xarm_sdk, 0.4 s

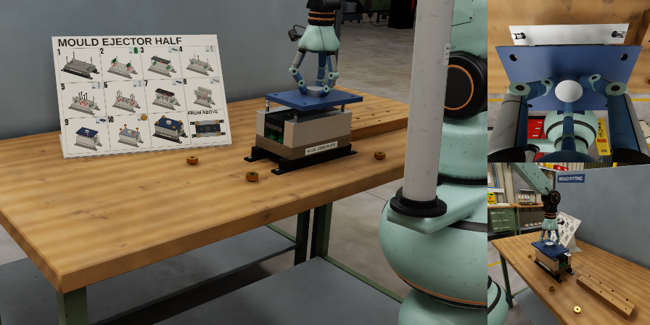R 376 5 1079, -1 2 -100, -51 -86 -1, 37, tips 0 -26 146, 23 13 146, -24 13 146. Base. Camera -540 973 1380, 72 -60 -35, -63 -78 4
arm.set_servo_cartesian([375.7, 4.6, 1078.8, -179.5, 0.9, -30.8])
arm.set_gripper_position(222)
arm.move_thumb(0.0, -25.9, 145.9)
arm.move_index(22.8, 12.8, 145.6)
arm.move_middle(-24.2, 13.0, 145.7)
base.move(0.0, 0.0, 0.0)

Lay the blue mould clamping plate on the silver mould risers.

arm.set_servo_cartesian([381.7, 4.6, 1082.1, -179.5, 0.7, -30.8])
arm.set_gripper_position(132)
arm.move_thumb(0.0, -7.5, 137.8)
arm.move_index(-0.2, 0.1, 133.6)
arm.move_middle(-1.0, -1.5, 132.7)
